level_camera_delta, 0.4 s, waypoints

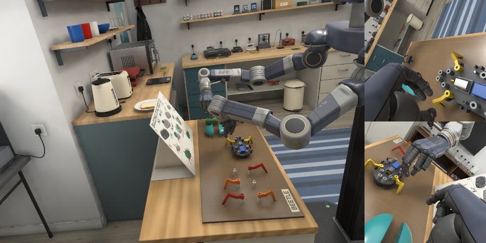R 89 539 1207, -1 97 -25, -3 -25 -97, 62, tips 15 -6 124, 15 99 125, 6 44 74, -10 40 66, -22 39 59. L 150 568 1035, -14 97 20, -60 8 -80, 19, tips 15 -30 124, 23 -64 126, 6 -63 126, -10 -40 66, -21 -39 59. Base. Camera 1480, -5 42 91, 99 12 0

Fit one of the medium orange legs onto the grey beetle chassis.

R500500499500500500501t500500500i500500500m500500500r500500500l500500499 L480481354496464503499t500500500i500499500m500500500r500500500l500500499
